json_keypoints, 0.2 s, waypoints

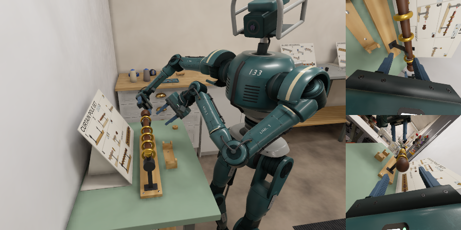R 377 -436 127, 35 94 1, 49 -19 85, 80. L 384 -190 176, 54 -49 -69, 40 -57 72, 52. Base. Camera 763 592 605, -43 -79 -43, -87 49 -1
{"right": {"points": [335.6, -548.2, 126.4, 353.0, -426.2, 84.6, 402.0, -445.2, 169.8]}, "left": {"points": [319.2, -130.8, 258.3, 398.3, -209.9, 201.9, 369.4, -169.2, 150.1]}, "base": [0.0, 0.0, 0.000]}

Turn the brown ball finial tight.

{"right": {"points": [336.1, -547.8, 126.0, 353.4, -425.8, 84.3, 402.5, -444.8, 169.5]}, "left": {"points": [297.9, -121.6, 269.3, 367.4, -206.1, 208.3, 354.9, -152.4, 162.1]}, "base": [-0.1, -0.1, 0.000]}
